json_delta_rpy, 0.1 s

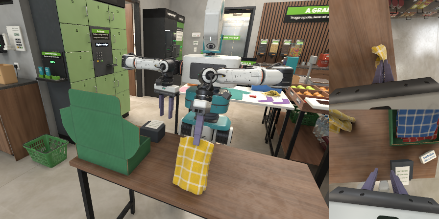R 378 -149 182, 0 0 -100, -19 -98 0, 45. L 580 75 187, 30 1 -95, 95 1 30, 3. Base. Camera 1186 205 558, -85 -38 -36, -42 91 2

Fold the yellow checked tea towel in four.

{"left": {"position": {"x": -7.7, "y": 0.4, "z": -5.1}, "rotation": {"roll": 0.1, "pitch": -0.9, "yaw": 0.0}, "grip": 0.01}}
